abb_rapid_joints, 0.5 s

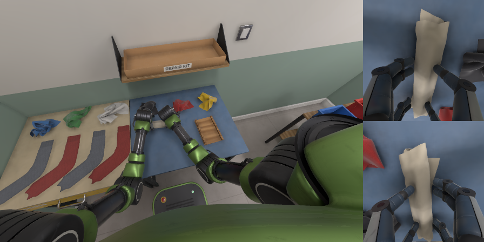R joints -24 13 88 -20 -64 -150, 586 -36 808, 4 0 -100, -100 5 -4, 37, tips 0 -27 145, 12 27 146, -12 27 146. L joints -17 12 90 -11 -61 -164, 596 84 808, 4 0 -100, 100 -5 4, 39, tips 0 29 145, 12 -27 147, -12 -27 146. Torso joints 614. Base. Camera 99 -16 1605, 51 -12 -85, -23 -97 0
T_ROB_R: MoveAbsJ [-23.9,13.1,88.2,-19.8,-63.7,-150.3], vmax, fine, tool0;
T_ROB_R: g_MoveTo 36.7;
T_ROB_R: Set_thumb [0.0,-26.9,144.7];
T_ROB_R: Set_index [11.5,26.7,146.3];
T_ROB_R: Set_middle [-11.5,27.0,146.3];
T_ROB_L: MoveAbsJ [-17.1,11.7,90.0,-11.2,-60.9,-163.9], vmax, fine, tool0;
T_ROB_L: g_MoveTo 38.5;
T_ROB_L: Set_thumb [0.0,28.7,145.0];
T_ROB_L: Set_index [11.5,-27.2,146.7];
T_ROB_L: Set_middle [-11.5,-26.8,146.3];
Set_torso [613.5];
Set_base [0.0,0.0,0.0];

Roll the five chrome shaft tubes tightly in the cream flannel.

T_ROB_R: MoveAbsJ [-21.3,20.7,78.5,-13.0,-71.0,-154.4], vmax, fine, tool0;
T_ROB_R: g_MoveTo 42.5;
T_ROB_R: Set_thumb [0.0,-31.4,145.7];
T_ROB_R: Set_index [11.5,27.8,146.5];
T_ROB_R: Set_middle [-11.5,27.2,146.1];
T_ROB_L: MoveAbsJ [-15.6,19.8,79.8,-7.0,-69.7,-166.6], vmax, fine, tool0;
T_ROB_L: g_MoveTo 40.2;
T_ROB_L: Set_thumb [0.0,29.3,145.2];
T_ROB_L: Set_index [11.5,-27.2,146.6];
T_ROB_L: Set_middle [-11.5,-27.0,146.6];
Set_torso [612.6];
Set_base [0.1,0.0,0.0];
